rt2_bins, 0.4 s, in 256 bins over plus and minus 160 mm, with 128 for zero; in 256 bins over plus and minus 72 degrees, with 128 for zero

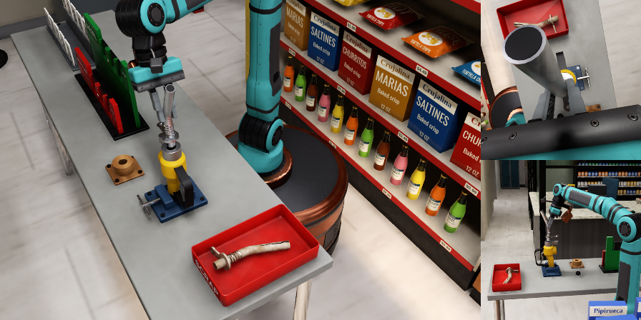R 402 461 1108, -11 33 -94, 95 32 0, 20. Camera 415 1374 1789, -14 -72 -68, -98 20 -1

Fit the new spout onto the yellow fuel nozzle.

0 128 127 121 128 128 128 255
